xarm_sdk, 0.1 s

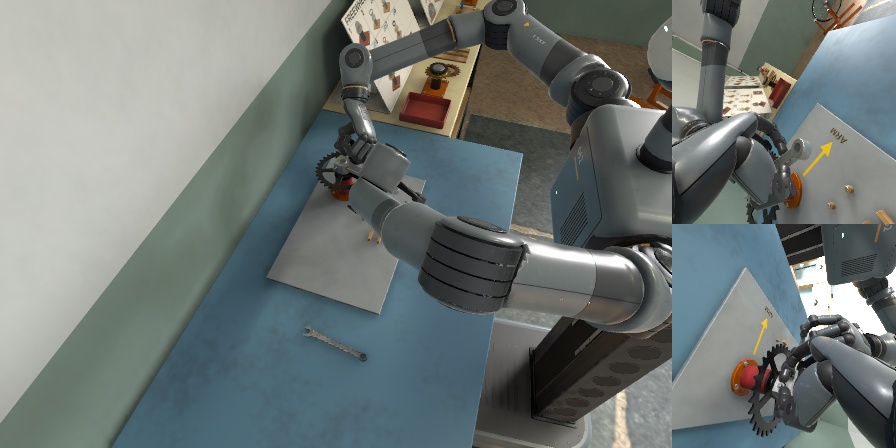R 579 -162 941, 45 48 -75, -80 59 -10, 0, tips 17 34 108, 25 55 109, 6 44 73, -13 41 65. L 488 -105 940, 32 -14 -94, 19 98 -8, 4, tips 17 -31 107, 25 -59 109, 6 -45 63, -14 -43 56. Camera 402 590 1682, 16 -59 -79, -97 -23 -3
right.set_servo_cartesian([578.9, -161.9, 941.3, -172.4, 40.6, -121.3])
right.set_gripper_position(0)
right.move_thumb(17.3, 34.1, 107.6)
right.move_index(24.7, 55.4, 109.4)
right.move_middle(5.6, 43.6, 73.0)
right.move_ring(-13.2, 40.6, 64.8)
left.set_servo_cartesian([488.3, -105.1, 939.9, -175.2, 19.9, 170.6])
left.set_gripper_position(35)
left.move_thumb(17.3, -31.4, 107.4)
left.move_index(25.0, -58.6, 109.0)
left.move_middle(5.6, -45.2, 63.0)
left.move_ring(-13.6, -43.0, 56.0)

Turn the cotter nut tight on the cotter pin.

right.set_servo_cartesian([580.8, -160.2, 939.9, -201.0, 33.5, -138.8])
right.move_thumb(19.3, 47.1, 101.6)
right.move_index(23.7, 42.4, 101.4)
right.move_middle(5.6, 43.6, 70.0)
right.move_ring(-13.2, 40.6, 61.8)
left.set_servo_cartesian([489.4, -104.3, 938.3, -175.3, 19.8, 170.6])
left.set_gripper_position(0)
left.move_thumb(19.8, -40.5, 104.2)
left.move_index(24.0, -47.6, 102.8)
left.move_middle(5.6, -45.2, 62.9)
left.move_ring(-13.5, -43.1, 56.0)
